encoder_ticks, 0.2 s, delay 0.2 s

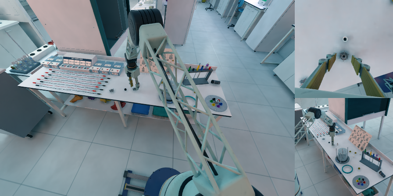R joints -32 65 73 0 43 60, 841 507 50, 0 0 -100, -47 -88 0, 69. Torso joints 242. Base. Camera 55 223 865, 62 11 -78, 18 -98 0
1684,2785,2876,2050,2533,2732,69,242,0,0,2048

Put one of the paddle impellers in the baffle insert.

1684,2800,2874,2050,2519,2731,69,241,0,0,2048
